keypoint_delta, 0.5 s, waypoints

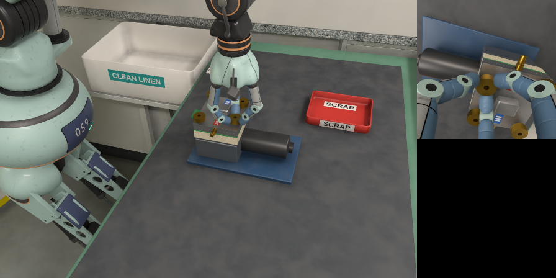R 28 468 608, 0 100 0, -83 0 56, 19, tips 0 -18 146, 15 10 146, -16 9 146. Base. Camera 603, -4 66 75, 100 6 0

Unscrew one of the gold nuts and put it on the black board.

R500490500484501477517501523t500496500i503503500m496502500 B500500500
